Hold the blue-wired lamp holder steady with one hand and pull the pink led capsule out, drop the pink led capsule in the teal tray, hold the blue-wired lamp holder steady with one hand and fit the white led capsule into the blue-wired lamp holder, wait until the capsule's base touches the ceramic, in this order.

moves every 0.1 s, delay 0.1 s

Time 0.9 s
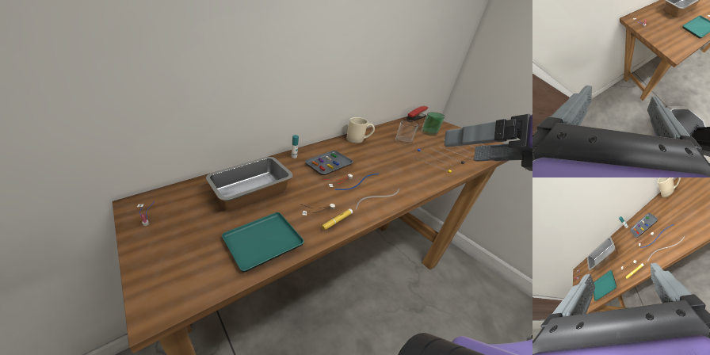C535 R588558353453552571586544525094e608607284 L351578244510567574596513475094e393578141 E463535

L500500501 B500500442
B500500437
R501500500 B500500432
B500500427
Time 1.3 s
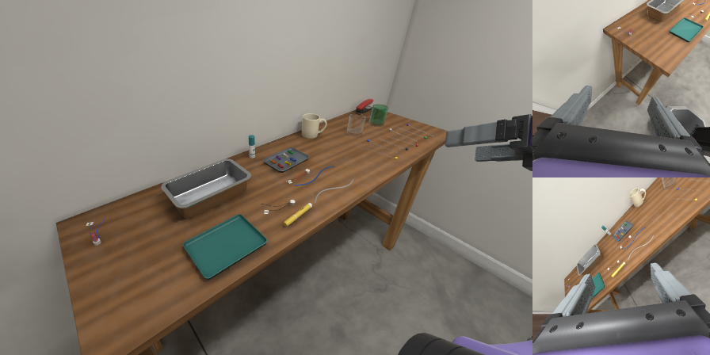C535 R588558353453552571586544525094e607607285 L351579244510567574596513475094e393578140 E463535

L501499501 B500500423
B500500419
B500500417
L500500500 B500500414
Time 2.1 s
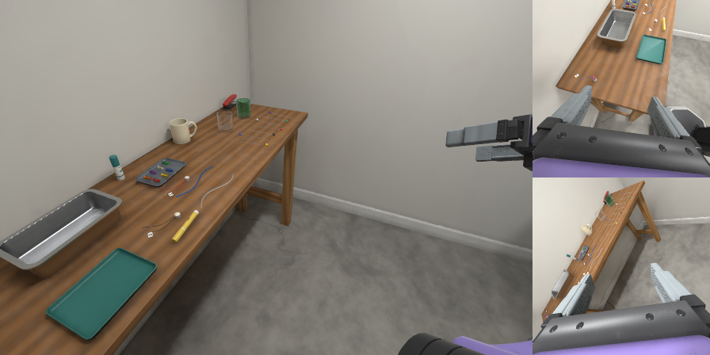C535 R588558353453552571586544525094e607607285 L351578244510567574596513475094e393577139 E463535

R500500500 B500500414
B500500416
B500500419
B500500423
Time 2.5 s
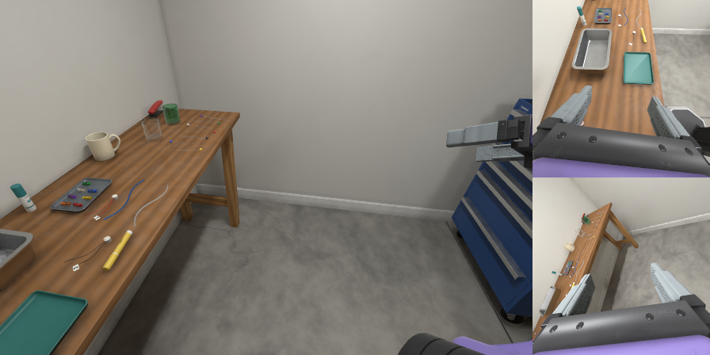C535 R589558353453552571586544525094e607607285 L351578245510567574596513475094e393577140 E463535

B500500427
B500500432
R499500500 L500500499 B500500437
B500500442
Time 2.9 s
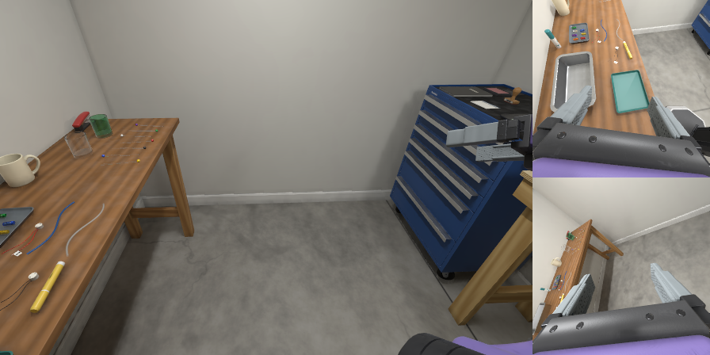C535 R588558353453552571586544525094e607607284 L351578245510567574596513475094e393577140 E463535

B500500448
B500500455
B500500463
R499500501 L499500499 B500500470
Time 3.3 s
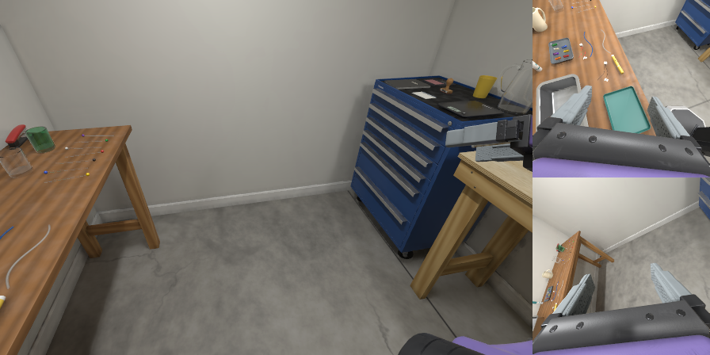C535 R588558353453552571586544525094e609607282 L351578244510567574596513475094e391578143 E463535

B500500477
B500500485
R499499500 L500500498 B500500493
B504500498
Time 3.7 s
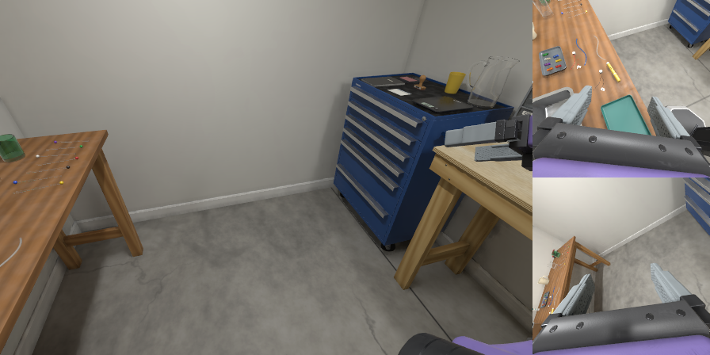C535 R588558353453552571586544525094e609607283 L351578244510567574596513475094e391578143 E463535

B514500500
B528500500
B540500500
B551500500
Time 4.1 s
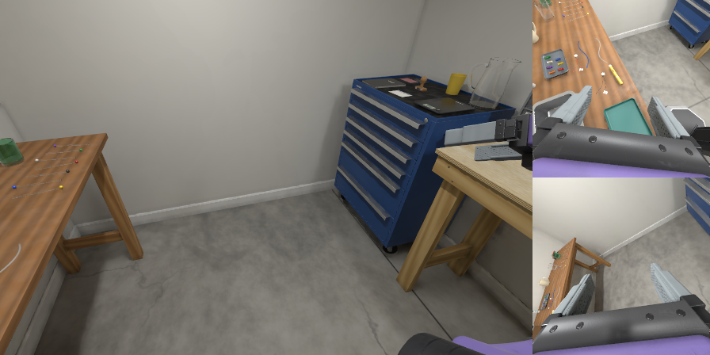C535 R588557354453551572586544525094e609607282 L351578244509566574596514476094e392578142 E463535

L498501503 B559500500
R499500501 B564500500
B565500500
B565500500
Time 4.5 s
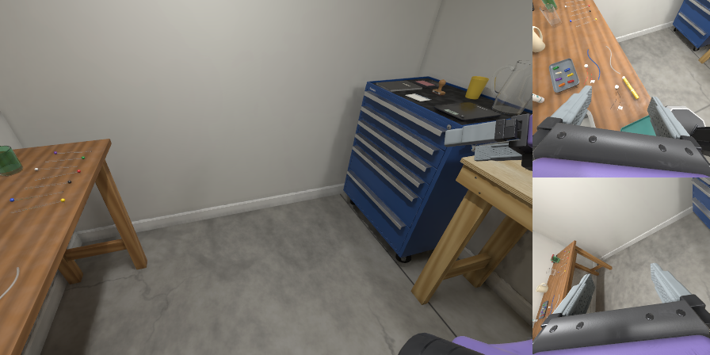C535 R588558354453552571586544525094e611607280 L351578244510567574596513475094e393578140 E463535

B561500499
B554500499
B545500500
B534500500
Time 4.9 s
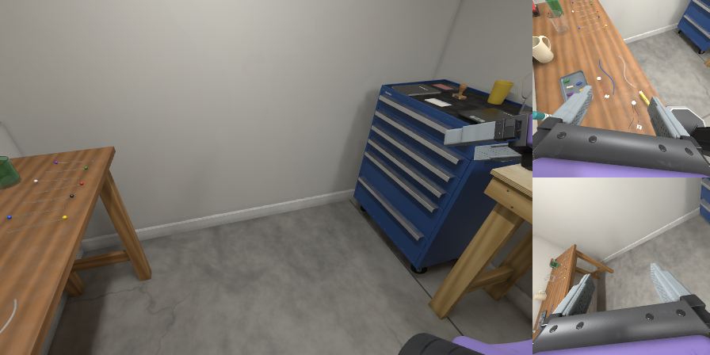C535 R588558353453552571586544525094e611606280 L351579244510567574596513475094e393577140 E463535

B521500500
B508500501
B501500505
B499500513
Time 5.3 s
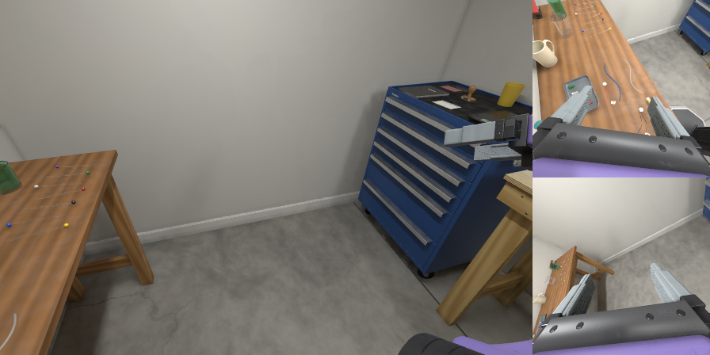C535 R588558353453552571586544525094e610606282 L351579244510567574596513475094e392577142 E463535

B499500523
L498501501 B499500532
R498500501 L498501500 B500500540
R499500500 L500500498 B500500547
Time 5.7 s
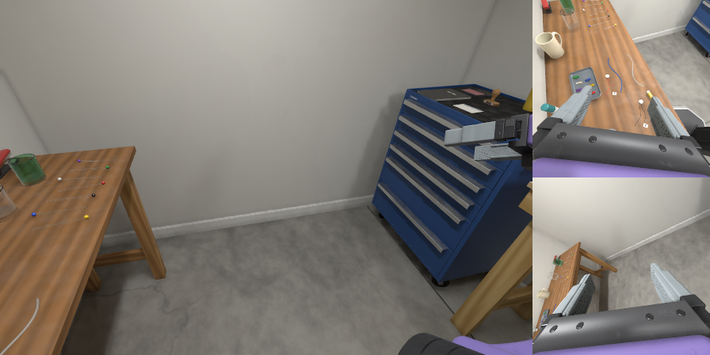C535 R588558353453552571586544525094e610606281 L351578244510567574596513475094e391578144 E463535

B500500555
R499500500 B500500561
B500500567
L499500499 B500500572
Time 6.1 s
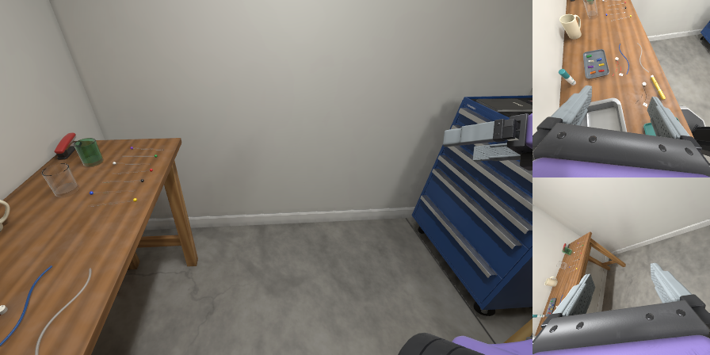C535 R588558354453552571586544525094e609607283 L351578244510567574596513475094e391578143 E463535

R499500500 B500500577
B500500580
B500500583
B500500585
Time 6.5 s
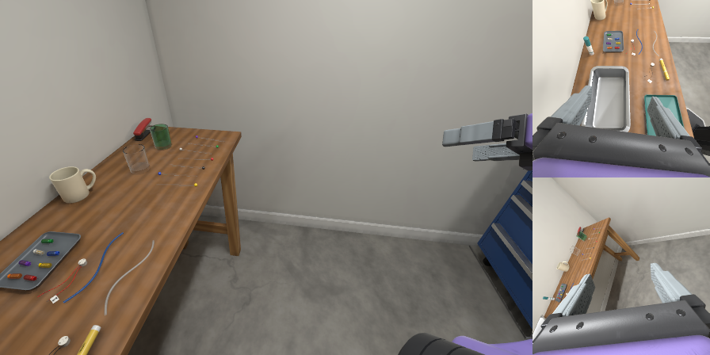C535 R587558354453552571586544525094e611607280 L351578243510567574596513475094e390578146 E463535

B500500586
B500500586
B500500585
B500500584
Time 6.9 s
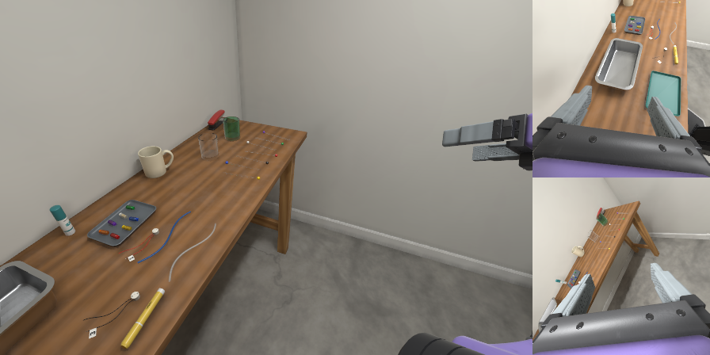C535 R587558354453552571586544525094e611607279 L351578243510567574596513475094e389578146 E463535

B500500581
B500500577
B500500573
B500500568
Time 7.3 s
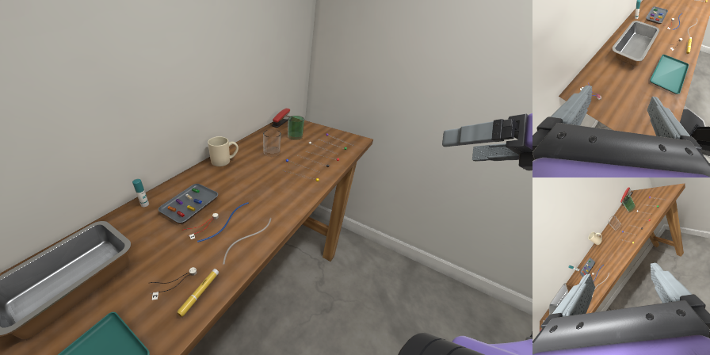C535 R587558354453552571586544525094e609607283 L351578243510566574596513475094e392578142 E463535

B500500562
B500500554
R501500500 L501500501 B500500547
B500500540
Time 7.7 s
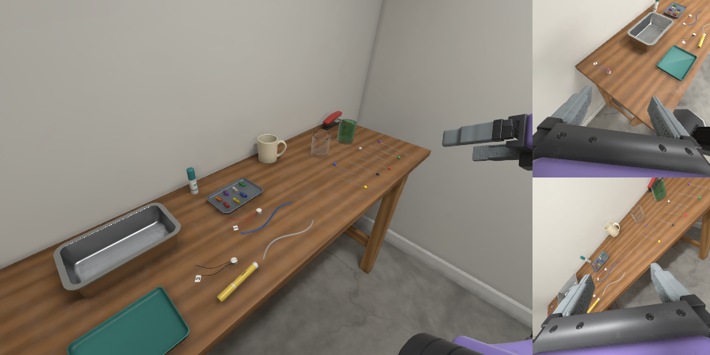C535 R587558354453552571586544525094e610607281 L351578243510566574596513475094e391578144 E463535

B500500532
R501500500 L500500501 B500500524
R501500499 B500500515
R502500499 L500500502
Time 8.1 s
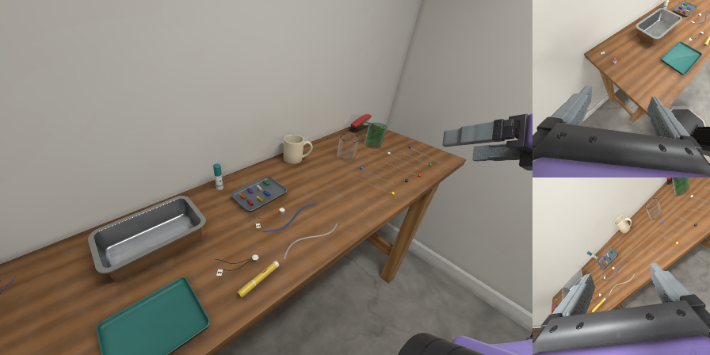C535 R587558354453552571586544525094e609607282 L351578244510566574596513475094e391578143 E463535

hold
hold
hold
hold
E502500
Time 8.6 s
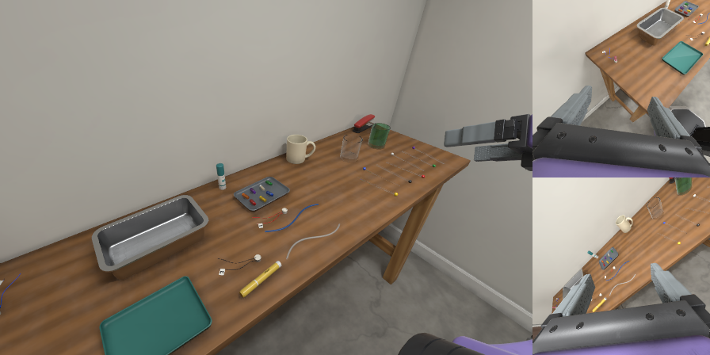C535 R588558354453552571586544525094e609607282 L351578244510567574596513475094e391578143 E463535

E519503
E547507
E576511
E591512
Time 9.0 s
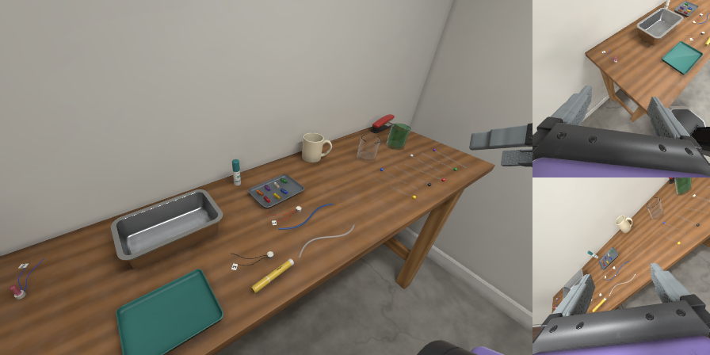C536 R596557348458552574588544520094e612606275 L352578253514567573594513469094e386577150 E467536

E583511
E556507
hold
hold
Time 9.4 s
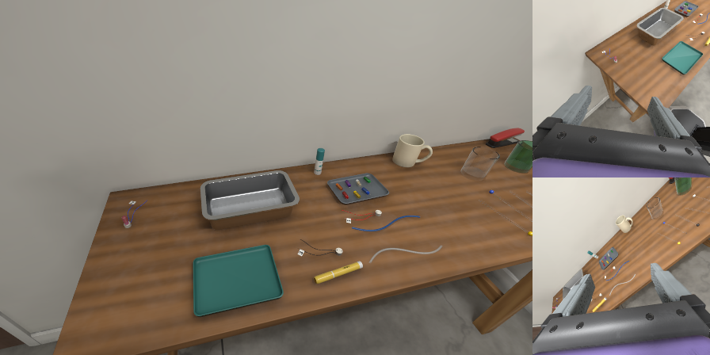C538 R633556306486552584589544487094e623605232 L372577303539567564577513438094e367576194 E487539

hold
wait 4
L500500501
L498500503502499502500
L496501507503498504500
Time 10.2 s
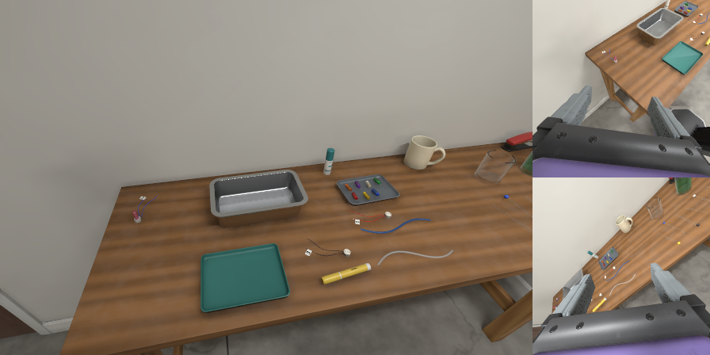C539 R635556303488552585589544485094e623605230 L374577306541567563576514436094e367576197 E489539

L494501511505497506500
L493500516507496508500
L492499520510495510500
L491497523513495512500
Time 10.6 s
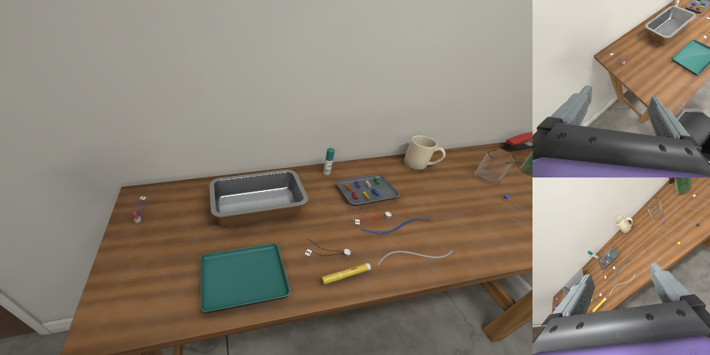C539 R635556303488552585589544485094e623605230 L372577310533565568577524441094e367576197 E489539

L491494525515495513500
L492490527518495515500
L494485528520495516500e501497498
L498480529523496517500e501497498
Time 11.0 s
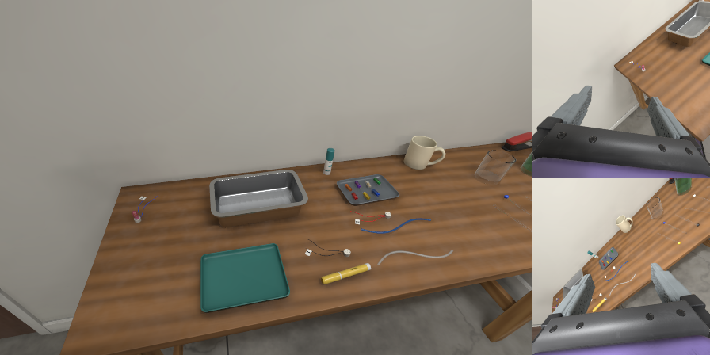C539 R635556303488552585589544485094e623605230 L368575319518555581574546452094e367576198 E489539

Re500500499 L503474528526498517500e501496498
L509468526529499517500
L515460524531501517500
L521450524535503517500
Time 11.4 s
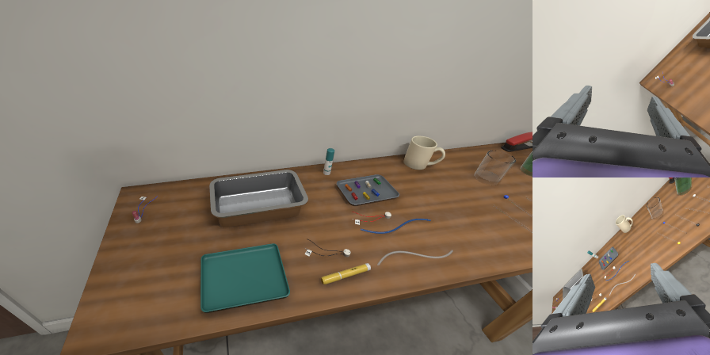C539 R635556303488552585589544486094e623605229 L369566329507530595563573472094e367575197 E489539

L529440522538505517500
L541431519541510517500
L558428513542517518500
L577433504540525521500
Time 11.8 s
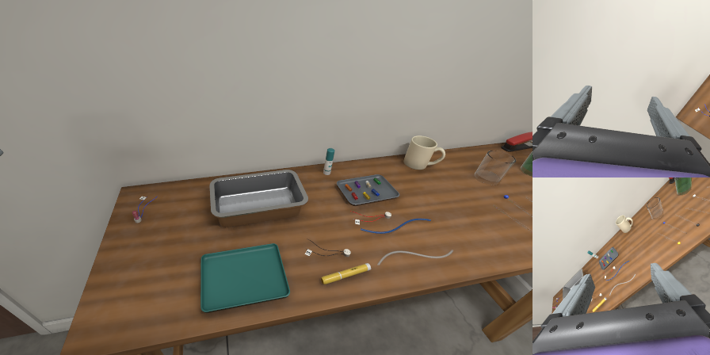C539 R635556303488552585589544485094e623605229 L381544337512487598544590506094e366576202 E489539

L594449493535532524500
L608472482528538530500
L611500474519541536500
L605528469510541542500
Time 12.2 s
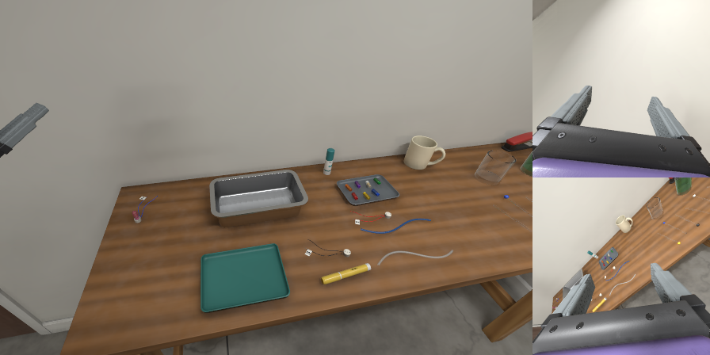C539 R635556303488552585589544485094e623605229 L413528335555462574523592531094e364574214 E489539

L590554469501538547500e505477532
L569574472494533552500
L544586477490526555500
L517590485487517557500
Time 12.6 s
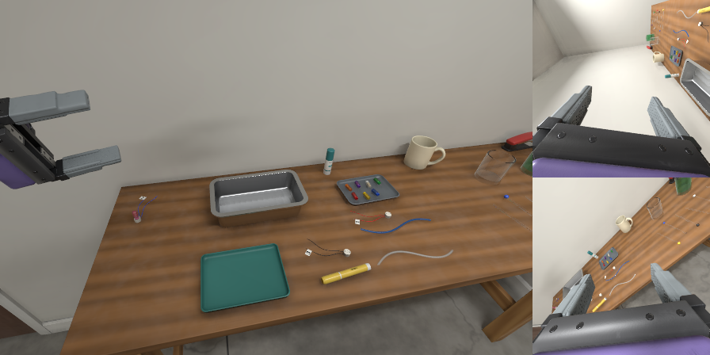C539 R635556303488552585589544485094e623605229 L444546325592504539483594530094e365567226 E489539

L491586492487509557500e510474520
L470575499488502556500e510476517
L455561504489496553500e511477516
L446545507492492549500e511477513
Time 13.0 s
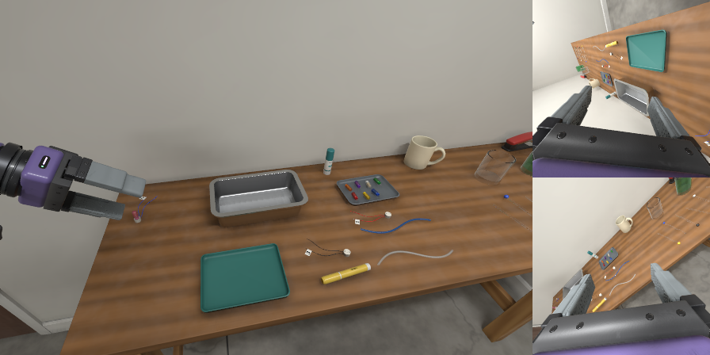C539 R635556303488552585589544485094e623605229 L441576322570567524429567521094e368558233 E489539

L444530509495490544500e511478510
L445517509497489539500e510481508
L451507509499489533500e509484507
L459501507500490526500e507488505
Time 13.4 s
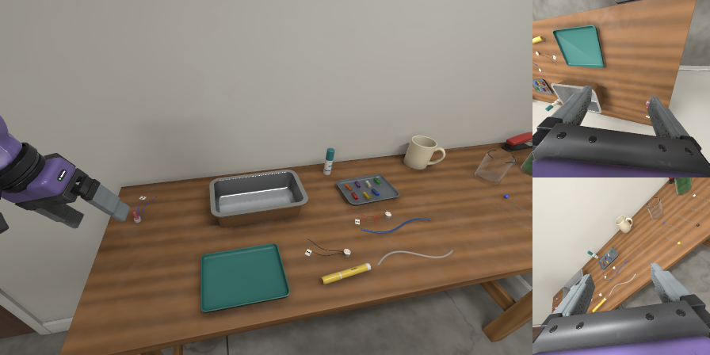C539 R635556303488552585589544485094e623605229 L421586325524594524403523507094e372551237 E489539

L469498505501492519500e505491503
L480498503501495512500
hold
L497499501500499503500
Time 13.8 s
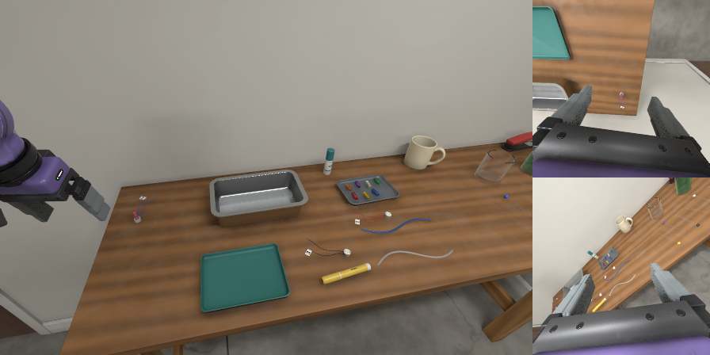C539 R635556303488552585589544485094e623605229 L411586326502597526400502499094e374547238 E489539

L500499500500500501500
hold
hold
R494501501498500501500 L500500500
R485503502497501502500
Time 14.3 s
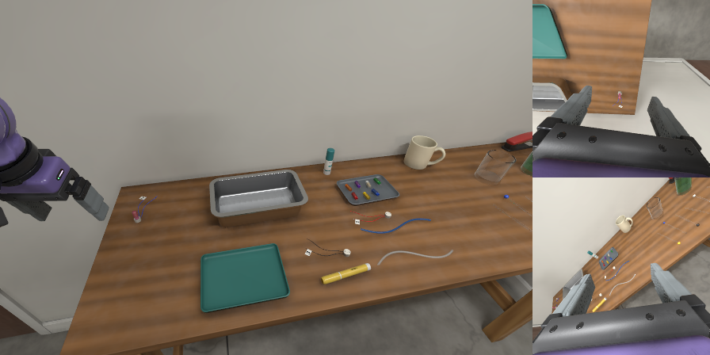C539 R635556303488552585589544485094e623605229 L411586327499597526400500498094e374547238 E489539

R470506504493502504500
R457508506490504507500
R446510507487504509500
R439512508485505510500
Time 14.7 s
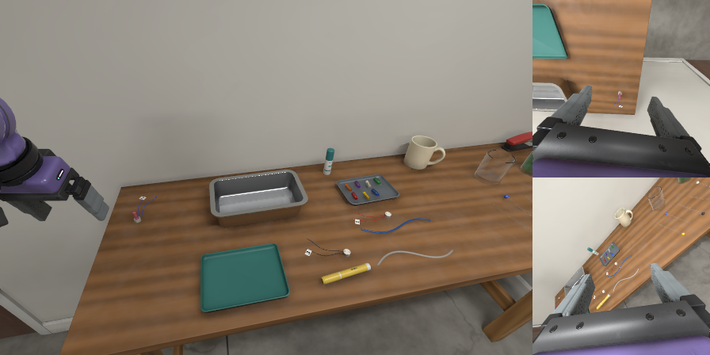C539 R626558304488557581586546480094e624604230 L411586327499597526400500498094e374547238 E489539

R436512508484505510500
R434513508484505510500
R434512508484505510500
R433512507485505511500
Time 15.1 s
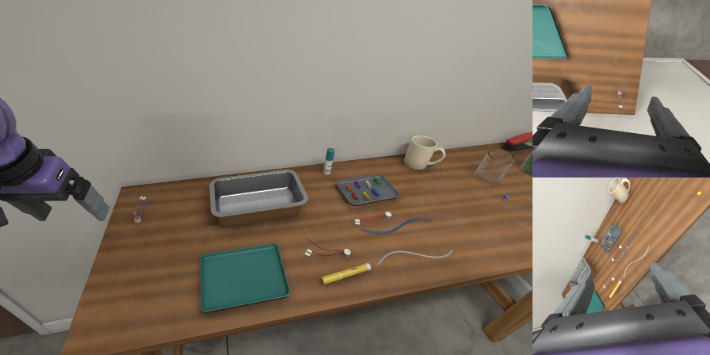C539 R604562307485570570579551465094e626600235 L411586327499597526400500498094e374547238 E489539

R434512507484505511500
R434512507485505511500
R434511508484504511500
R433511508485504511500
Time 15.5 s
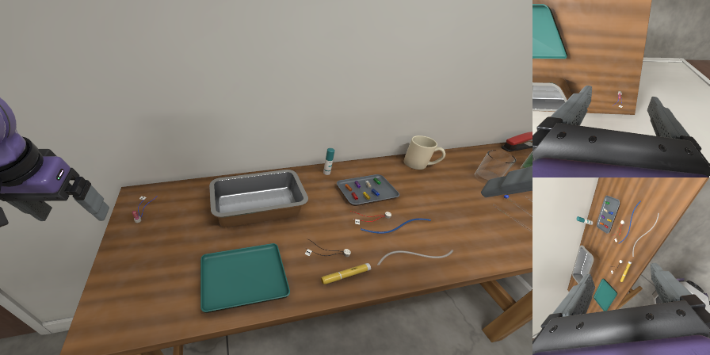C539 R584566309481579559570553452094e629591246 L411586327499597526400500498094e374547238 E489539

R433511508484505511500
R433511507484505511500
R433510507484505511500
R433510507485505512500
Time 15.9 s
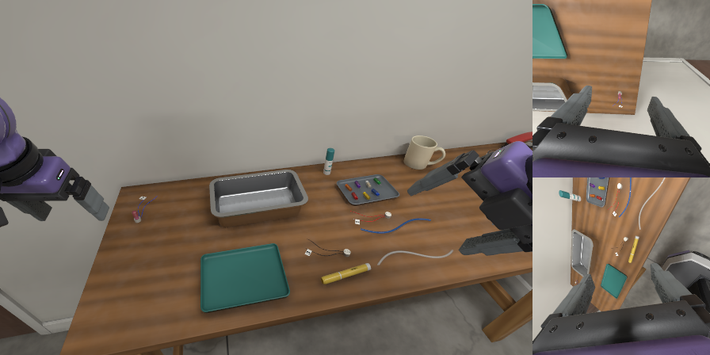C539 R558570312474587542559549436094e628577258 L411586327499597526400500498094e374547238 E489539

R432510507485505512500
R432510508485505512500
R432510508484505512500
R432509508485505512500e472470537
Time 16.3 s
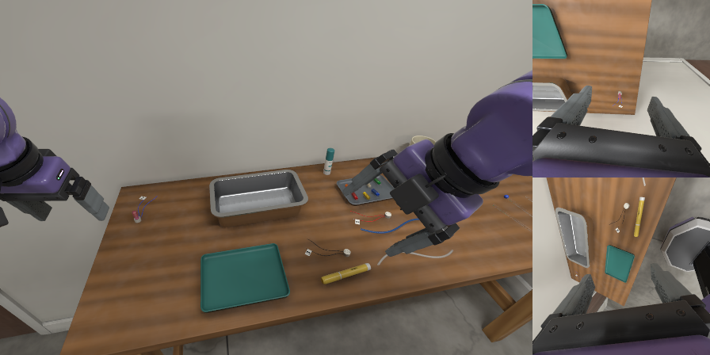C539 R537574314466589529550544425094e623560269 L411586327499597526400500498094e374547238 E489539

R432509508485505512500
R432508508485505512500
R432508508485505513500
R432508509485505513500
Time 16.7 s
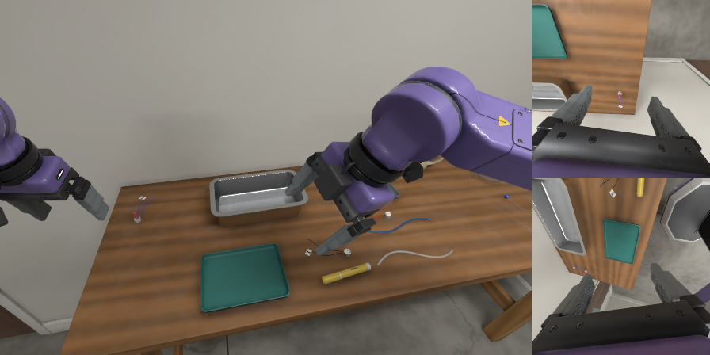C539 R513577316457589515540534415094e611550282 L411586327499597526400500498094e374547238 E489539

R432508509485506512500
R432507509484506512500
R432507509484506512500
R432507509485505512500
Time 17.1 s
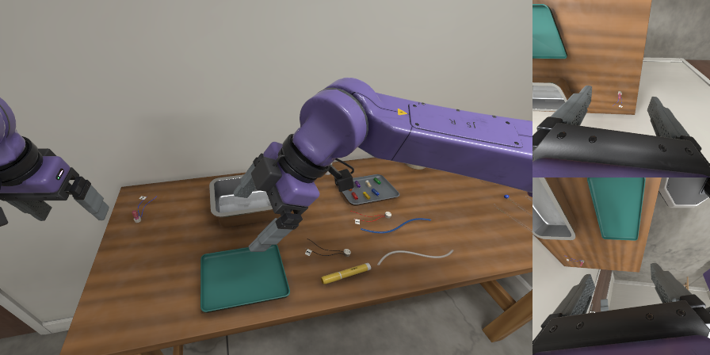C539 R487581319445583500529519406094e596546295 L411586327499597526400500498094e374547238 E489539

R436506509486505512500
R442505508487505511500
R456504506490504509500
R470502505494503506500
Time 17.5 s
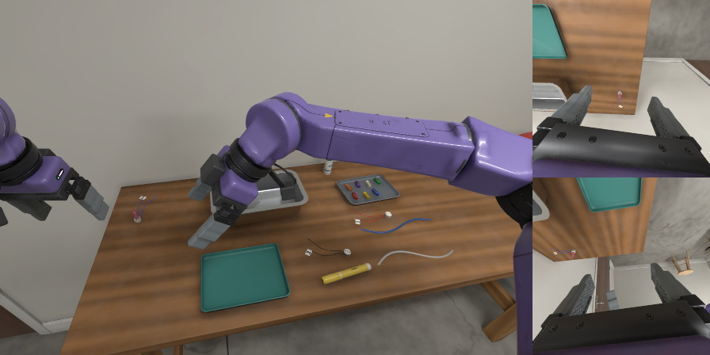C539 R464583322435575489522505403094e581549305 L411586327500597526400500498094e374547238 E489539

R485500503
R494499502499501502500
hold
hold
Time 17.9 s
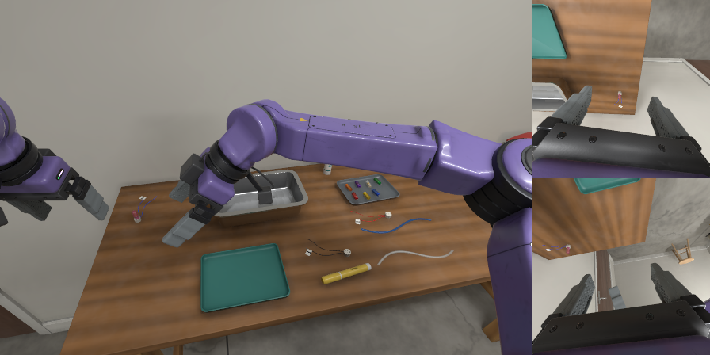C539 R457584323431571487519500402094e575551307 L411586327500597526400500498094e374547238 E489539

hold
L500504503500500500460
L499510508500500500460
L498520517500501500460
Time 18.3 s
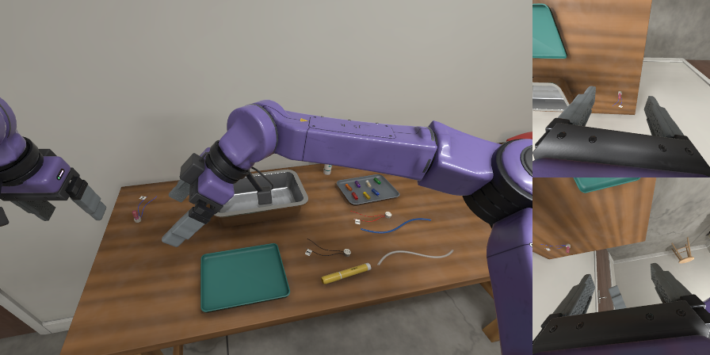C539 R456584323431571487519500402094e575551308 L411586327500597526400500498067e374547238 E489539

L497529525500501500480
L496538532
L496544537e507514528
L496547539501501500500
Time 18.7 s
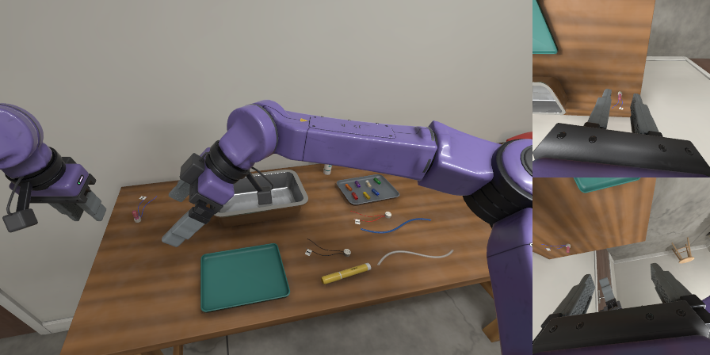C539 R456584323431571487519500402094e575551308 L410597336500597525400500499034e376548244 E489539

L496548540
L495547540501501500500
L496547540501501500500
L496544537e516522531
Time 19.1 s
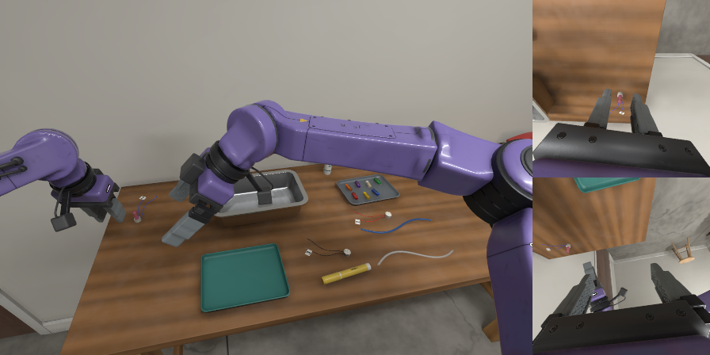C539 R456584323431571487519500402094e575551308 L408614350500597525400500500034e380554255 E489539

L497539533501501500500e516522528
L497529525501501500500e512519520
L498519517
R500500499
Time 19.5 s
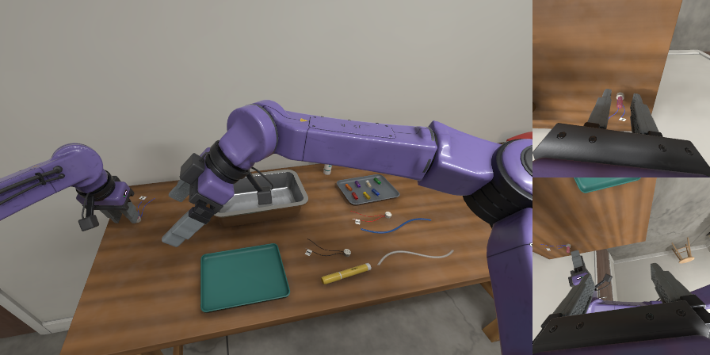C539 R456584323431571487519500402094e575551307 L407627361501597525400500501034e386561266 E489539

L500503503
hold
hold
hold
L500505503500500500495
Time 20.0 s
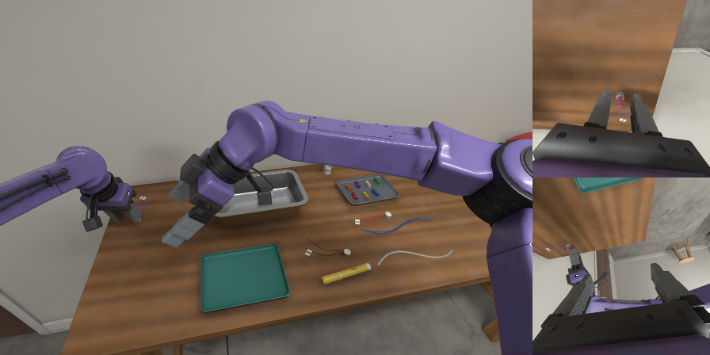C539 R456584323431571487519500402094e575551308 L406628362501597526400500502034e387563267 E489539

L500510505
L500517508
L499520510
L500519508
